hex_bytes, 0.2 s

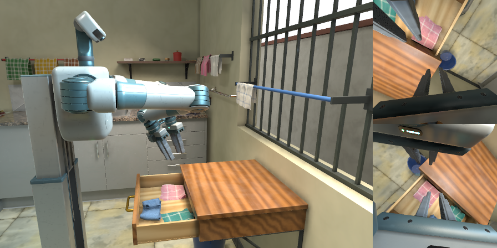R -91 457 1183, 43 90 7, 63 -25 -74, 27. L -38 459 1294, 28 96 3, -68 18 71, 28. Base. Camera 1372, 0 23 97, 100 1 0

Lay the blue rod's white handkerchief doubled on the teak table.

8699438207C2845642C9E7118037C289677A667C50800800800
